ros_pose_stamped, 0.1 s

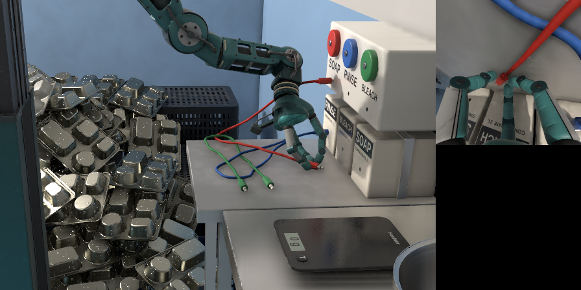R 577 -61 917, 40 -35 -85, 68 73 2, 18, tips 0 -33 152, 8 4 151, -8 5 153. Base. Camera 177 -1273 1414, 14 93 -35, 99 -14 2
pose: {position: {x: 0.5773, y: -0.0609, z: 0.9166}, orientation: {x: 0.353, y: 0.894, z: -0.094, w: 0.260}}
gripper: {position: 0.0177}
thumb: {thumb_x: 0.0000, thumb_y: -0.0330, thumb_z: 0.1524}
index: {index_x: 0.0078, index_y: 0.0045, index_z: 0.1511}
middle: {middle_x: -0.0082, middle_y: 0.0048, middle_z: 0.1527}
base: {forward: 0.0000, left: 0.0000, turn_left: 0.000}

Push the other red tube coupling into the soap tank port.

pose: {position: {x: 0.5763, y: -0.0599, z: 0.9135}, orientation: {x: 0.353, y: 0.895, z: -0.094, w: 0.257}}
gripper: {position: 0.0228}
thumb: {thumb_x: 0.0000, thumb_y: -0.0333, thumb_z: 0.1524}
index: {index_x: 0.0142, index_y: 0.0080, index_z: 0.1557}
middle: {middle_x: -0.0080, middle_y: 0.0048, middle_z: 0.1526}
base: {forward: -0.0001, left: 0.0000, turn_left: 0.000}
